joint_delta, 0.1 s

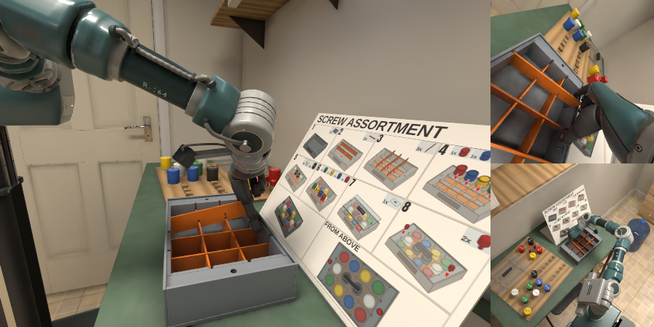R joints -61 104 31 70 153 -62 -119, 483 -482 945, 24 -3 -97, 18 98 2, 66, tips 15 -8 124, 15 101 125, 6 44 74, -10 40 66, -21 39 59. Torso joints 739. Base. Camera 284 -881 1162, 42 88 -25, 91 -42 3

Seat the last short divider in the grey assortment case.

R495502501499504502497500t500501501i500500501m500500500r500500500l500500500 B500500500
